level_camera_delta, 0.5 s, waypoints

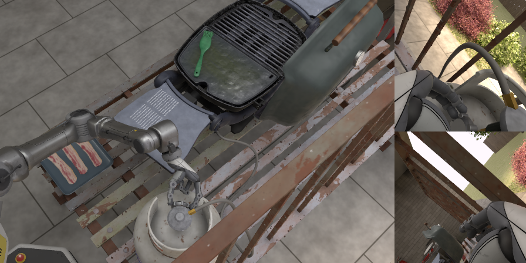R -165 1072 166, 8 7 99, 100 0 -8, 104, tips 9 -10 133, 25 112 135, 7 113 135, -11 113 131. L 26 1335 461, -19 38 -90, -91 -42 1, 56, tips 12 -12 133, 26 -83 135, 8 -86 135, -11 -45 62. Camera 1747, 5 88 48, 100 -6 0

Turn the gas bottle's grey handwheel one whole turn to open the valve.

R500500500500500500500 L501466560500501495518t499507500i500487500m499488500r500502509
